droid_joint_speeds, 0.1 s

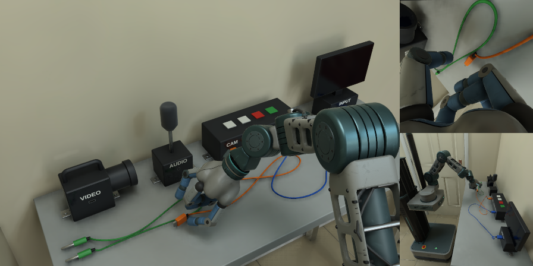R joints -92 106 35 100 -45 28 -172, 515 273 54, 25 58 -78, -95 0 -31, 52, tips 0 -45 157, -15 0 129, 0 26 157, 22 0 96. Torso joints 512. Base. Camera -98 526 785, 72 -34 -60, -44 -90 -2

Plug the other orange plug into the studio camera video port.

[0.01, -0.01, 0.00, 0.00, 0.00, 0.00, 0.00, 0.77, 0.000, 0.030, 0.005, 0.000, 0.000, 0.000, 0.000, -0.076, -0.015, 0.000, 0.000, 0.000, 0.000, 0.000, 0.000, 0.00]
